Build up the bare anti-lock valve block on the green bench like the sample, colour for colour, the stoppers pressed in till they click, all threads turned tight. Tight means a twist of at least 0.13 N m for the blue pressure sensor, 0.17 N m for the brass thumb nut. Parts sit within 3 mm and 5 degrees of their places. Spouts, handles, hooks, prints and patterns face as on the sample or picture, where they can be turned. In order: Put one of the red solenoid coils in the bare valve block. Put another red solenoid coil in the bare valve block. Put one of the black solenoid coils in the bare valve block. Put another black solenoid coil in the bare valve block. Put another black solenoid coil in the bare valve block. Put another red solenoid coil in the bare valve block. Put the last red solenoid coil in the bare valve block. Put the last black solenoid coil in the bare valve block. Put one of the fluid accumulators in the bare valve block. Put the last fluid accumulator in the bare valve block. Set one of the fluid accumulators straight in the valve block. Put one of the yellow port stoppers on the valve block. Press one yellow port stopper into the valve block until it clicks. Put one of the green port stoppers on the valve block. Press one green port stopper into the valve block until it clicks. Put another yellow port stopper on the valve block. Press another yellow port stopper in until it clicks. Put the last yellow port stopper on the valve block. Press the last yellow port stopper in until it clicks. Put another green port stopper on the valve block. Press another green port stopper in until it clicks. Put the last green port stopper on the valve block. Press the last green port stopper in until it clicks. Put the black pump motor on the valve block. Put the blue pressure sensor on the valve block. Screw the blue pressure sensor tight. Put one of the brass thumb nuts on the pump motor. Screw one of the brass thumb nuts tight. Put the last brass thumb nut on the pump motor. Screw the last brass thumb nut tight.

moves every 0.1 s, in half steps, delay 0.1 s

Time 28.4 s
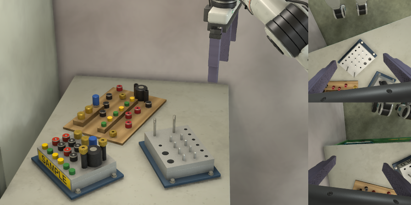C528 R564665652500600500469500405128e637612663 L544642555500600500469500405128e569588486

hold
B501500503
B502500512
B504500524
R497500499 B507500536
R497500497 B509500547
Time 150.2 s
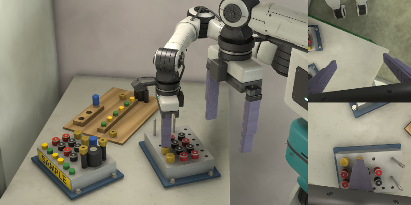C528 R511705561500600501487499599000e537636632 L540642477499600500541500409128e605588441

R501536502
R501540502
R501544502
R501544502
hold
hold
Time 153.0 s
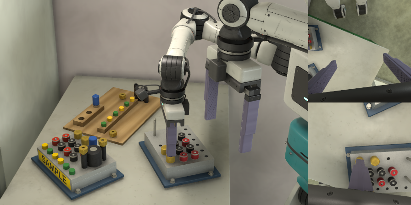C528 R515706551501600500487500599000e532635624 L540642477500600500541500409128e605588441

R501530502
R501534502
R501538502
hold
hold
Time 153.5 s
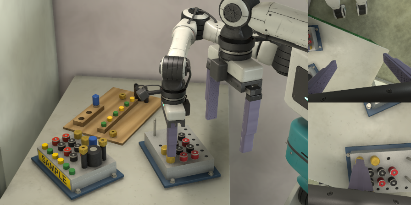C528 R515706551500600500487500599000e532635624 L540642477499600500541500409128e605588441

hold
R501528502
R501520502
R500512500
R500502500
R500494500
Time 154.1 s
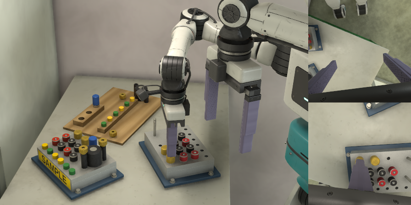C528 R515706551501600501487500599000e532635624 L540642477500600500541500409128e605588441

R500486500
R500488500
hold
hold
R497488504
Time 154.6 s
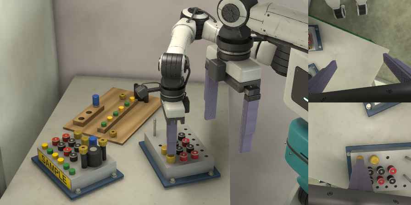C528 R515704551501600500487500599000e532634624 L539642477500600500541500409128e605588441

R494474510
R480472527
R467478545500498500528
R454486566500496500500
R443494580500496500500
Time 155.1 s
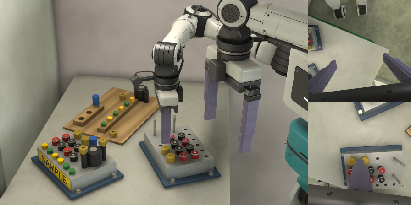C528 R508698561501600500486500599000e536634630 L539642477500600500541500409128e605588441

R440504587500496500500
R438510588e526510531
R438512588501496502500e523506526
R438510588e521504523
R440512587501496502500
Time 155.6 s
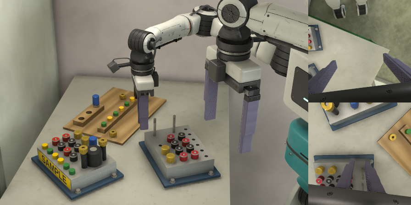C528 R491700585501600500483500599028e543637638 L540642477500600500541500409128e605588441

R438512588501496502500
R438514588501496502500
R439514585501496502500
R441518584
R441522581501496502500
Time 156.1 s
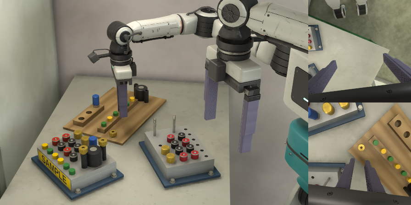C528 R475703608501600500480501598028e543639639 L540642477500600500541500409128e605588442

R449530570
R459536554501498502500
R473536530501498502500
R489532513
R496518502
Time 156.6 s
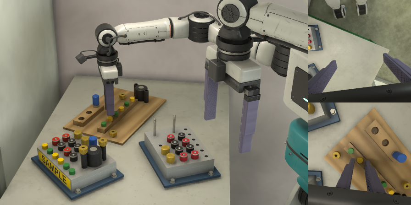C528 R465712621501600499477501597028e539641635 L539642477500600500541500409128e605588442

R500506500
hold
hold
R501508497501500502500
R503514496
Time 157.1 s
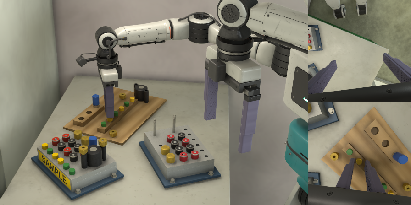C528 R465713621500600500477500597028e539642635 L539642477500600500541500409128e605588442

R502516499
R500516500
R499514498
R499512498
R500508500
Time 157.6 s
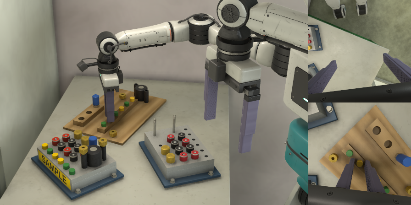C528 R466717621500600500477500597028e539643635 L539642477500600500541500409128e605588442

hold
hold
R500500500500500500480
hold
hold
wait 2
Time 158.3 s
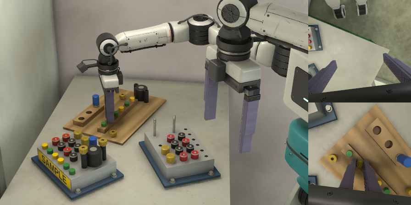C528 R466718621500600500477500597016e539643635 L539642477500600500541500409128e605588442

hold
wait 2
R500482500
R502462499
R503442496500498500500
R508428494
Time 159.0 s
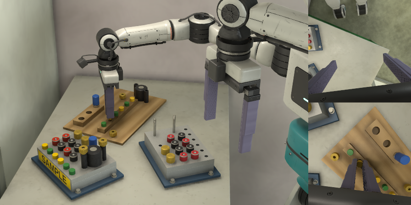C528 R466710620500600500477500597016e540641636 L540642477500600500541500409128e605588442

R521418484500496500500e510472510
R535416472
R550428457501496497500
R564446445501496497500
R573466438499496498500
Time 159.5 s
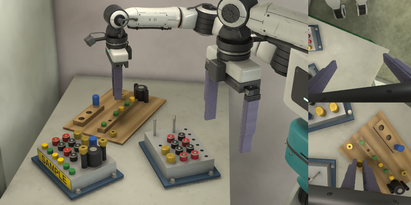C528 R477690611499600501473499596016e545636641 L539642477500600500541500409128e605588441

R579482435499496498500
R580494434
R580500432498496496500
R580502432
R581502432499496498500
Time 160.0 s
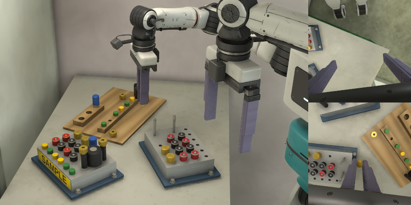C528 R498688593499600501470499595016e550638645 L539642477500600500541500409128e605588441

R581502432499496498500
R580502430498496496500e495490496
R580502430498496496500e490482490
R581502432499496498500e484482483
R580508430499496498500e477484478
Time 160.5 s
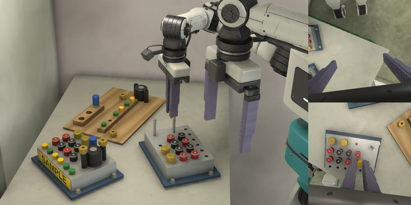C528 R520688575499600501466499594016e548635643 L540642477500600500541500409128e605588442

R580516432499496498500e471484472
R576530434498496496500e467490468
R568544441496496497500e469496467
R551556455
R532560471499498498500
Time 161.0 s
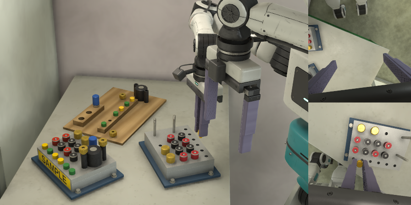C528 R538697560499600501463499593016e540633635 L540642477500600500541500409128e605588442

R516552487499498498500
R506538494
R502520499
hold
hold
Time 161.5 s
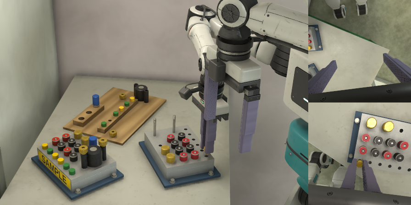C528 R541706558500600500462500593016e538635633 L540642477500600500541500409128e605588442

hold
R498504501
R498508501
R500508500
R500508500
R500510500
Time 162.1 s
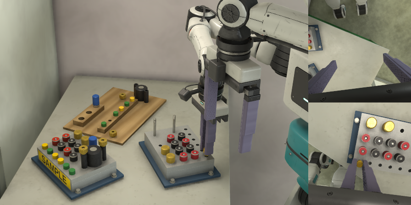C528 R540707558500600500462500593016e538636633 L540642477500600500541500409128e605588442

R500510500
R500510500
R500510500
R500508500
R500508500
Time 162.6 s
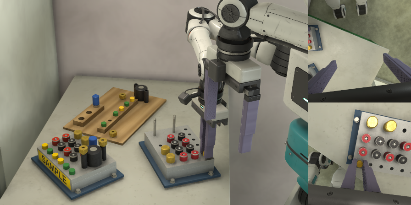C528 R540710558500600500462500593016e538637633 L540642477500600500541500409128e605588442

R500510500
R500514500
hold
hold
R500520500
R500526500
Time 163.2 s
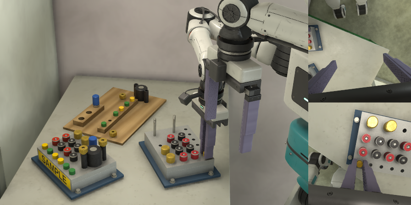C528 R540710558500600500462500593016e538637633 L540642477500600500541500409128e605588441

R500530500
R500534500
hold
hold
R501520502
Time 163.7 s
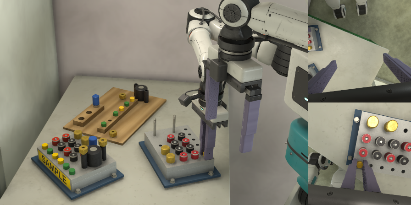C528 R540711558500600500463500593016e538637633 L540642477499600500541500409128e605588441

R501510502
R501500502
R500492500
R500490500
hold
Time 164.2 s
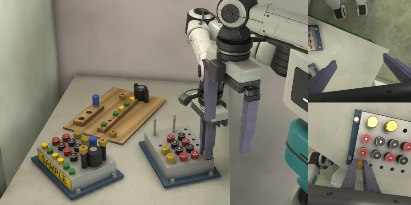C528 R540710558500600500462500593016e538637633 L540642477500600500541500409128e605588442

hold
hold
R500506500
R500512500
R500514500e499498498
R500514500
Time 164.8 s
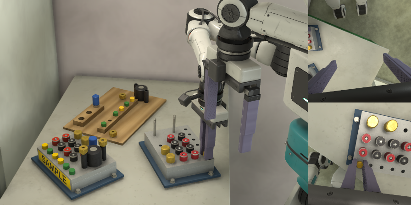C528 R540711558500600500462500593016e538637633 L540642477500600500541500409128e605588442

R500518500
R500524500
R500530500
R500534500
R500536500
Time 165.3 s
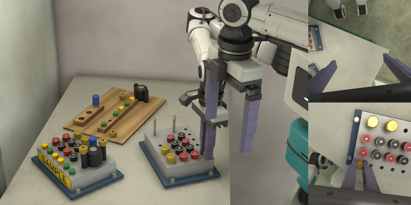C528 R540711558500600500462500593016e538637633 L540642477499600500541500409128e605588441

R500534500
R500524500
R500514500
R500502500
R500492500
R500492500
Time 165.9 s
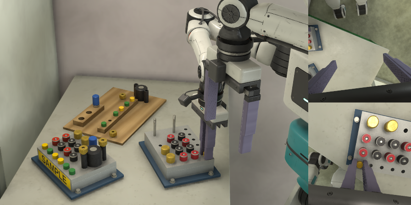C528 R540711558500600500462500593016e538637633 L539642477500600500541500409128e605588442

hold
R500498500
hold
R500500500500500500510
R500500500500500500508
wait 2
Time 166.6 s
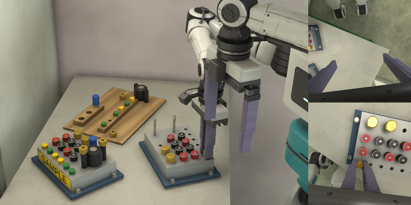C528 R540710558500600500462500593016e538637633 L540642477500600500541500409128e605588442

hold
hold
hold
hold
R500486500
R500474500500500500476
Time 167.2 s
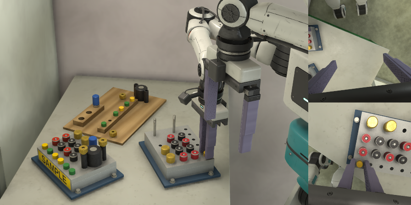C528 R540709558500600500462500593024e538636633 L539642477500600500541500409128e605588442

R500480500
hold
R500500500
hold
hold
R500506500
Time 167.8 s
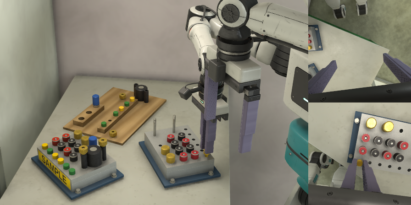C528 R540706558500600500462500593016e538635633 L540642477500600500541500409128e605588442

R500512500
R500514500
R500512500
R500512500
R500516500
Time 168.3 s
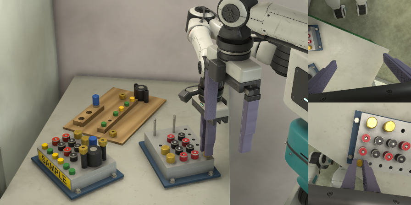C528 R540708558500600500462500593016e538636633 L540642477500600500541500409128e605588442

R500522500
R501528502
R501532502
R501534502
R501530502
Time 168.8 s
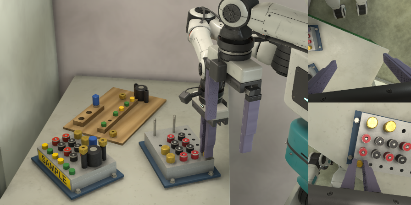C528 R540710558499600500462500593016e538637633 L540642477500600500541500409128e605588441

hold
R501514502
R501504502
R501496502
R501486502e502486499
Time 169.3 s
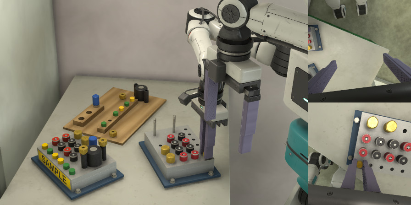C528 R540710558500600500462500593016e538637633 L539642477500600500541500409128e605588442

R501478502
R500480500
R500488500
hold
hold
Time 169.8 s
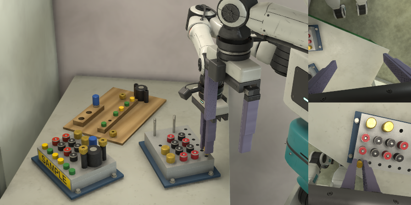C528 R540706558500600500462500593016e538635633 L539642477500600500541500409128e605588442

hold
R500504500
R500508500
R500510500
R500510500
R500510500
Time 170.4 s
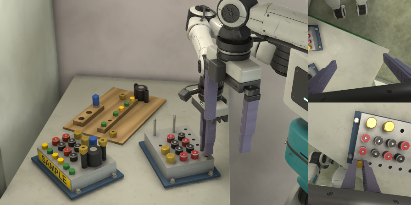C528 R540708558500600500462500593016e538636633 L539642477500600500541500409128e605588441

R500510500
R500510500
R500510500
R500510500
R500510500
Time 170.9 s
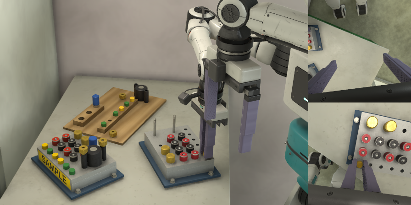C528 R540710558500600500462500593016e538636633 L540642477500600500541500409128e605588441

R500510500
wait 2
R500506500500500500510
R500502500500500500508
R500500500
hold
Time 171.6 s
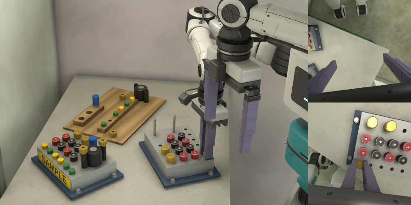C528 R540710558500600500462500593026e538636633 L539642477500600500541500409128e605588441

hold
hold
hold
hold
R500484500
R503470501
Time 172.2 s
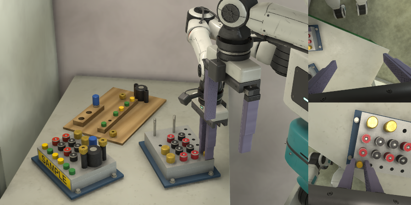C528 R540709558500600500462500593024e538636633 L539642477500600500541500409128e605588441

R501478502
R500494500
hold
hold
R500500500500500500476
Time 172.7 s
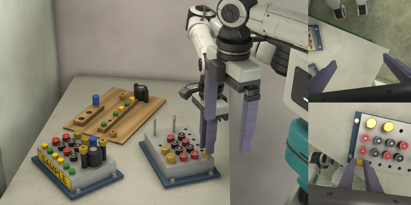C528 R540706558500600500462500593024e538635633 L540642477500600500541500409128e605588441

hold
hold
hold
hold
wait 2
R500506500
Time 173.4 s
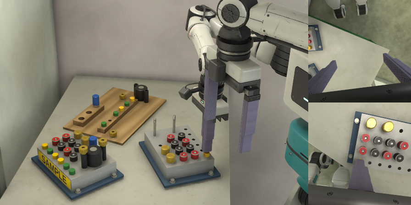C528 R540706558500600500462500593000e538635633 L539642477500600500541500409128e605588441

R500510500
R500514500
R500514500
R501516502
R501520502
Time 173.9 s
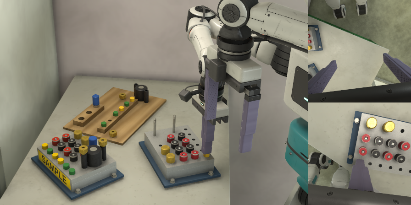C528 R540708558499600500462500593000e538636633 L540642477500600500541500409128e605588441

R501526502
R501532502
R501538502
R501540502
R501542502
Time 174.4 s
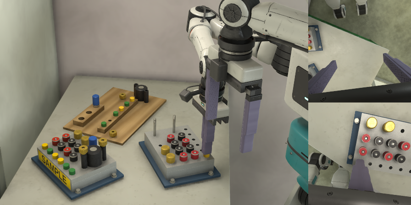C528 R540708558499600500462499593000e538636633 L540642477499600500541500409128e605588441

R501540502
R501528502
R501514502
R501500502
R500488500
R500486500
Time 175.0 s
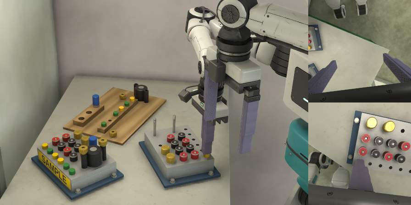C528 R540707558500600500462500593000e538636633 L539642477500600500541500409128e605588441

hold
R500498500
hold
R500498500
R498484501
R495466503500504500500e506482503
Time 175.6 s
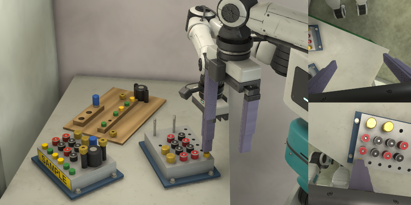C528 R540705558500600500462500593000e538635633 L540642477500600500541500409128e605588442

R482450512500510500500
R465444523500516500528
R444450539500520500500
R427464550500522500500
R418478558500524500500
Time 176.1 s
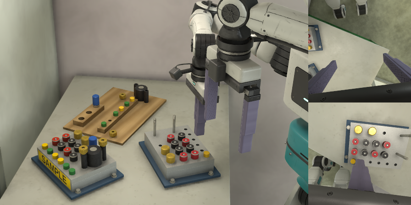C528 R531692565500600500475500597019e544634639 L540642477500600500541500409128e605588442

R414490560502524499500
R412498561502524499500
R412500561501524502500
R412502561501524502500
R411502559501524502500e499494498
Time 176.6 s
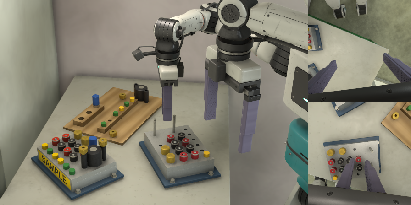C528 R507690581501600499498501600028e548637643 L539642477500600500541500409128e605588441

R411502559504524503500
R410500557502522504500
R411502559501522502500
R411504559501524502500
R412514556502524504500
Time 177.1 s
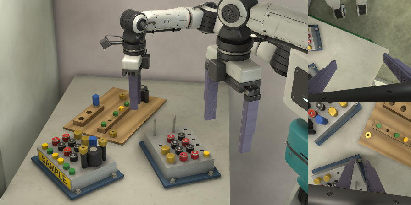C528 R483690597501600499520501598028e543635639 L540642477500600500541500409128e605588442

R414526555502522504500
R423546550503522501500
R434564542503522501500
R453574527502520504500
R474572514502518504500
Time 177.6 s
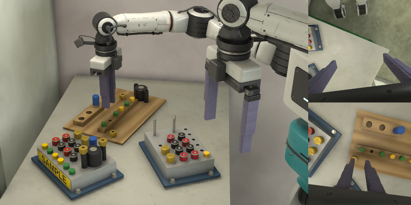C528 R464701611501600500540500591028e535638630 L539642477500600500541500409128e605588442

R487558505502512504500
R494540501501508502500
R498520501
hold
hold
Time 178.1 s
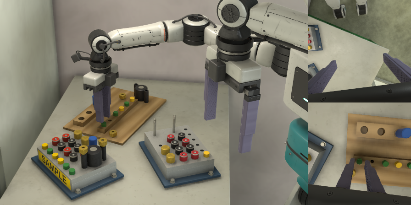C528 R461712612500600500548500588028e534641629 L539642477500600500541500409128e605588442

hold
R501508497
R501516497
R502518499
R500516500
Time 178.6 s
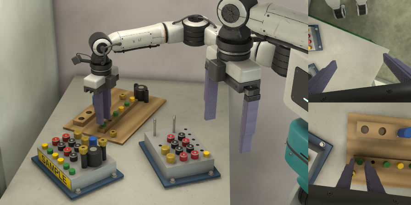C528 R461715612500600500548500588028e534642629 L539642477500600500541500409128e605588442

R500516500
R500514500
R500508500
hold
hold
